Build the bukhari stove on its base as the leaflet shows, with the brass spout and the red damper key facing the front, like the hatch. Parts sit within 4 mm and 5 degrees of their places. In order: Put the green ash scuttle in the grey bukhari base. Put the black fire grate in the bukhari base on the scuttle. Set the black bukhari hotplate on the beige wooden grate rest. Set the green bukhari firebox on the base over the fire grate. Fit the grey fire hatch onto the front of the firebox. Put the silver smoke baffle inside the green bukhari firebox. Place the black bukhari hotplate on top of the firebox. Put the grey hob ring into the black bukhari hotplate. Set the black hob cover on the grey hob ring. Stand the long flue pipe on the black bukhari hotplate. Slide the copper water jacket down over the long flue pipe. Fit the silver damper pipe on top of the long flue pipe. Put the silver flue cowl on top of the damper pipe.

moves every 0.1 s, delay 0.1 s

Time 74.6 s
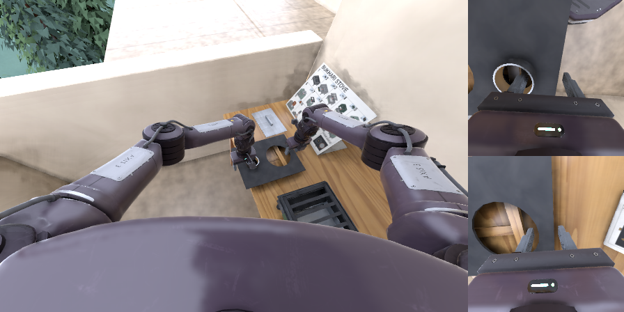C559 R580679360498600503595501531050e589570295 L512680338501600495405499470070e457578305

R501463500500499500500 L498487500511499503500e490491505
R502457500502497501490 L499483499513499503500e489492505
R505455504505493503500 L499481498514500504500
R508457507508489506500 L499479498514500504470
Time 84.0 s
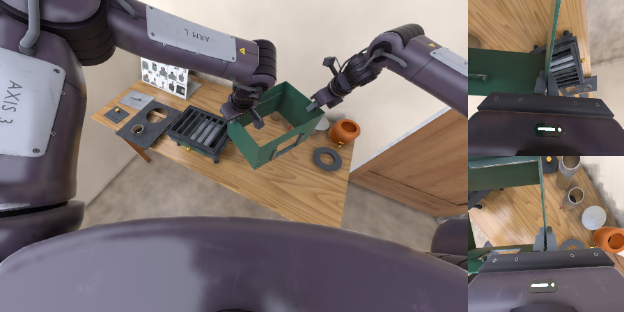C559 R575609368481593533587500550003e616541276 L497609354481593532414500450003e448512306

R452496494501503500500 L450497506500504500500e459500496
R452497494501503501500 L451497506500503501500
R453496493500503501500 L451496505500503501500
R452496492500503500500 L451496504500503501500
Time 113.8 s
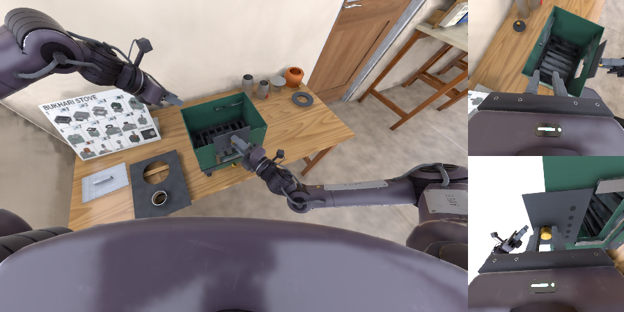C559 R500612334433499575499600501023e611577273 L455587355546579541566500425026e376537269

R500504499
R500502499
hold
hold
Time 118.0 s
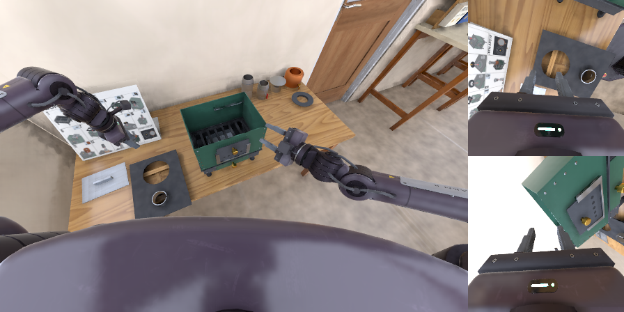C559 R529602336435524572468577445045e630553247 L399628340508599514556507417040e373544262

R518475509484505508500 L458529487493502510500
R518475509484505508500e501494494 L458528487493502509500e505498513
R519475510484505507500e501492492 L458529487493502509500
R520475509485506507500 L458527488494503510500
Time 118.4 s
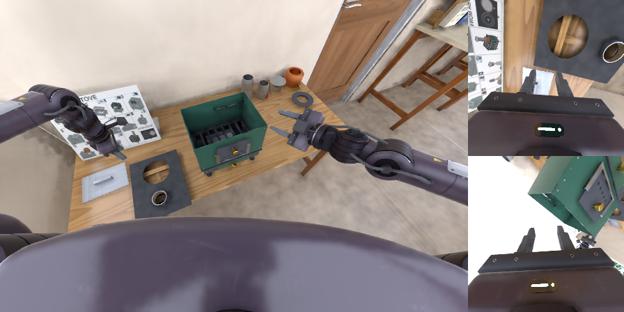C559 R537591340437534570455558432045e632547239 L380642335494600503552505415040e374544266

R519476508485507507500 L459529486493503510500
R518476509485508507500 L458528487493502509500
R518475509485508507500 L458528488493502509500e510518518
R518475509485507507500 L460528487493502509500e512519518
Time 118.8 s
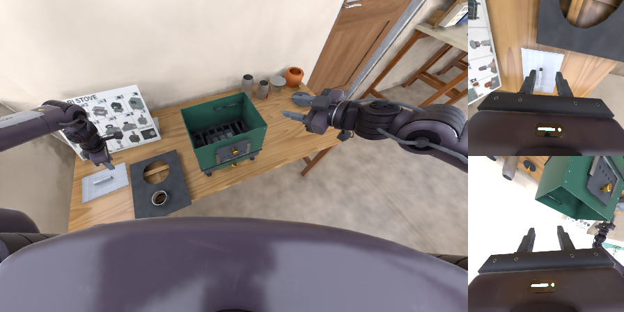C559 R545581344441543568442536427045e632545236 L361655330480598493548503412040e377547273

R518475509485508506500 L463525487494502508500
R518475508485508506500 L471519491496502507500
R517478507486507506500 L481513493497502505500
R514482506490506505500 L491505496
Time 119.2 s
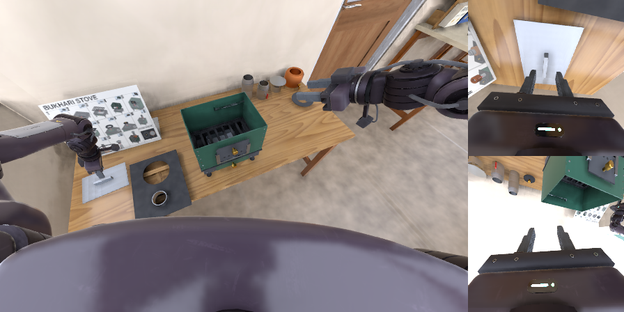C559 R553570348443552564431512429045e632543239 L344667325468594484545500411040e382555280

R509488503493504503500
R505493501 L501499499
hold
hold
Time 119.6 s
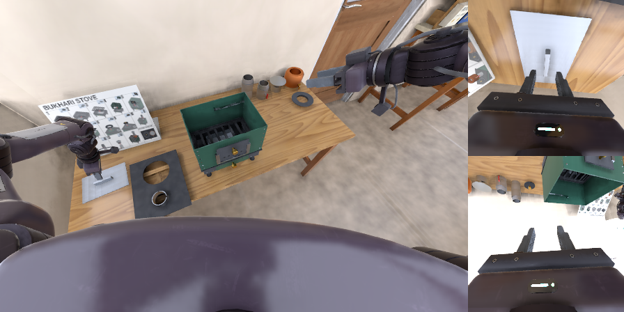C559 R557564350444557561426500433045e631541243 L341668324466593484544500410040e383556281

hold
hold
Le504496508
hold
Le505494510
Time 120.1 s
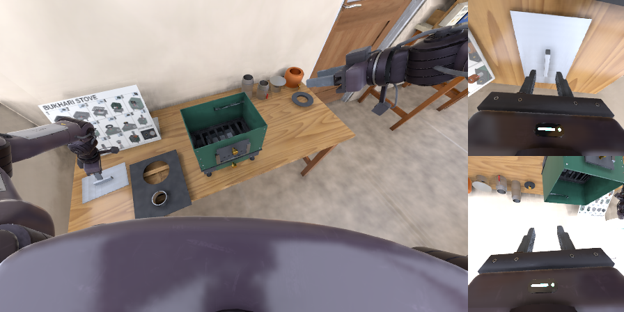C559 R557564351445557561426500433045e631541243 L342668324466593484544500410040e384555282

Le506493511
L501498500500500500500e506495509
Le505497506
hold
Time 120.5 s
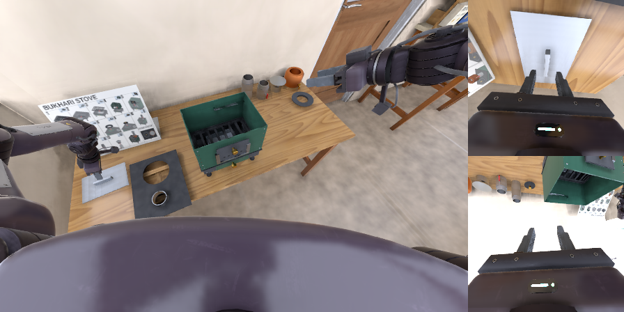C559 R557564351445557561426500433045e631541243 L342668325467593484544500410040e385552285

hold
L496510497
L493521494e506523503
L492525493e507529502
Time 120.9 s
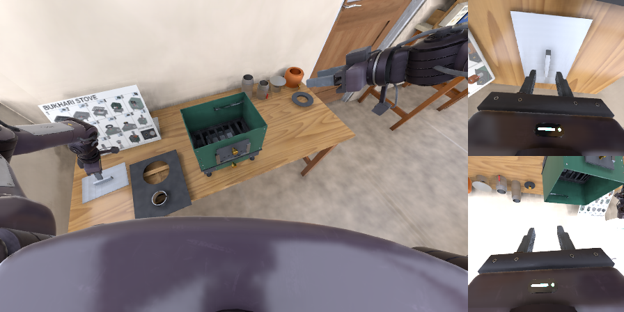C559 R557564351445557561426500433045e631541243 L341670324467593484544500410040e386554286

L492523494e509527503
L493520495e510526503
L495516496e510523502
L497509497e507515501
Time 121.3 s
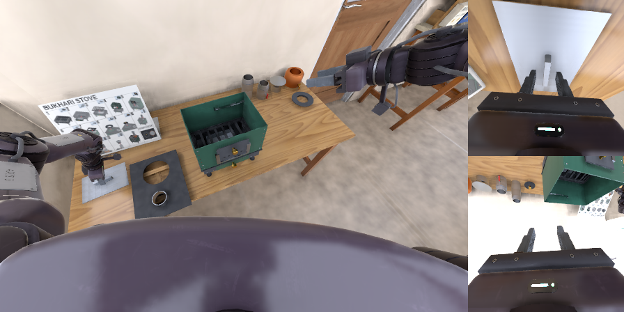C559 R557564350445557561426500433045e631541243 L337681322467593483544500410040e390565286

hold
L500500498
L500500498500500500460
hold
hold
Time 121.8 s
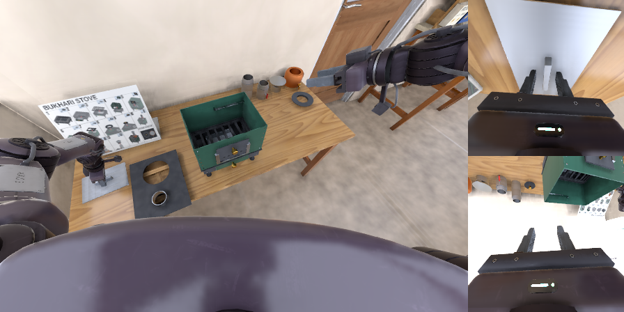C559 R557564351445557561426500433045e631541243 L336683322466593484544500410040e390568286

hold
hold
hold
hold
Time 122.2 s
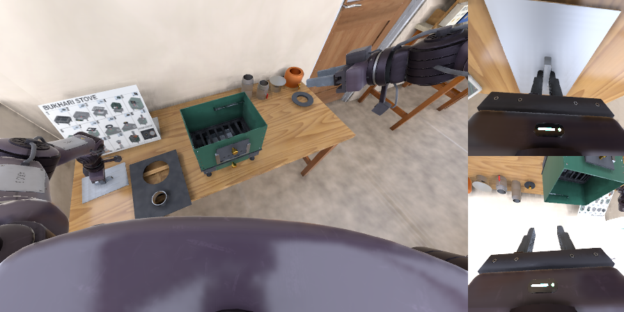C559 R557564351445557561426500433045e631541243 L336683322467593483544500410012e391568286

hold
L500499499
L500491499
L500482499e490488494
L500477499e488488492
L501477499e490489492
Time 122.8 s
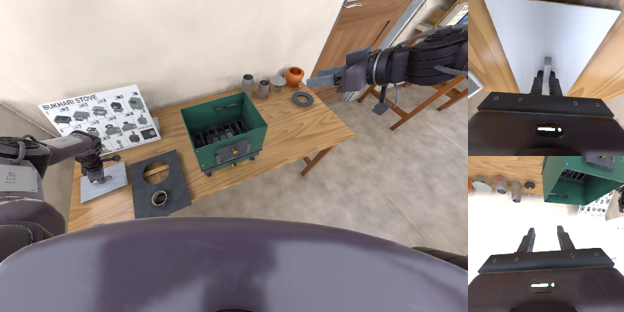C559 R557564350445557561426500433045e631541243 L336680321467593483544500410012e389565284

L502484499
hold
hold
hold
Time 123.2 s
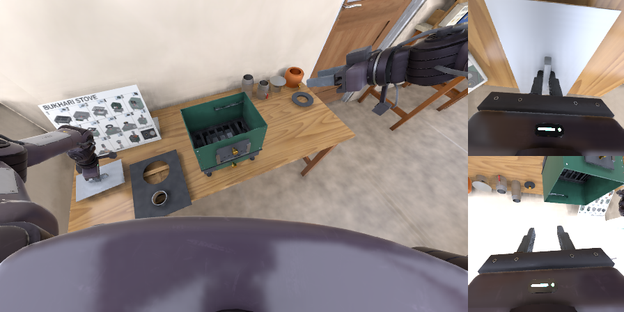C559 R557564350445557561426500433045e631541243 L336674322467593484544500410012e385562282

L508488505500502500500
L517478511500504500500
L525470518500507500500
L530466521500509500500
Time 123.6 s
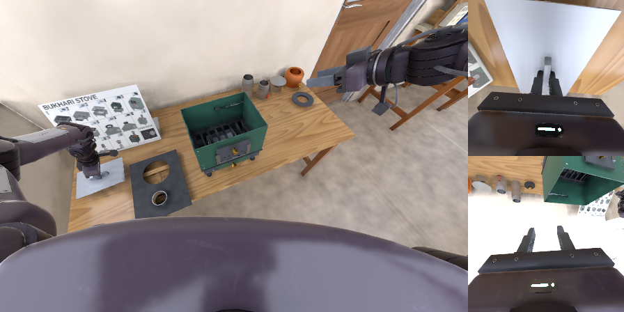C559 R557564350445557561426500433045e632541243 L340671324466593485541500409012e384558281

L533463524500509499500
L532463524499509499500
L532463523499509499500
L533463523500509499500
